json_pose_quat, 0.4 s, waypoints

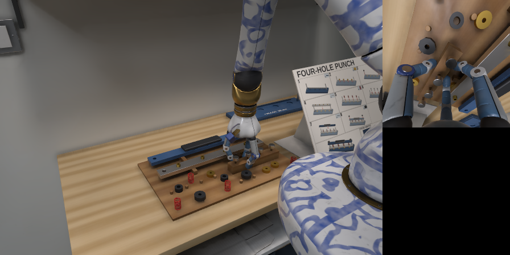R 421 54 34, 1 0 -100, 100 1 1, 34, tips 0 -30 147, 16 11 148, -21 13 147. Base. Camera -134 492 488, 80 -40 -44, -46 -89 -4
{"arm": {"position": [0.421, 0.054, 0.034], "rotation": [0.004, 0.703, 0.711, 0.003], "gripper": 0.034, "thumb": [0.000, -0.030, 0.147], "index": [0.016, 0.011, 0.148], "middle": [-0.021, 0.013, 0.147]}, "base": [0.000, 0.000, 0.000]}

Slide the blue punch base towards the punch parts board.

{"arm": {"position": [0.420, 0.054, 0.034], "gripper": 0.018, "thumb": [0.000, -0.030, 0.146], "index": [0.008, 0.005, 0.147], "middle": [-0.022, 0.013, 0.147]}}
